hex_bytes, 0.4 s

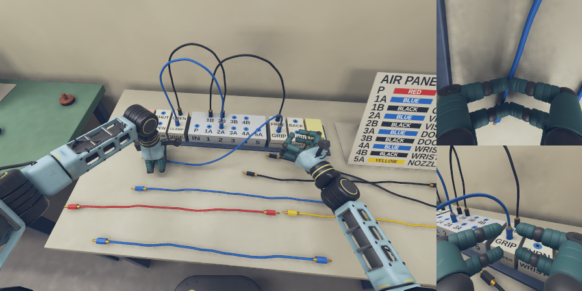R 234 532 425, -35 6 94, 94 1 35, 15, tips 19 -16 109, 19 16 109, -19 15 109, -19 -15 109. L -203 643 384, 0 100 0, 9 0 -100, 0, tips 19 6 109, 19 -7 108, -19 -4 106, -19 5 107. Base. Head 0 54. Camera 643, 0 81 58, 100 0 0

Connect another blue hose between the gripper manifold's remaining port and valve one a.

800800800800800800DDA800800800800800800800800800800800800803802764800800800E7880093E8CE80068893780069291980097292D800800800800800
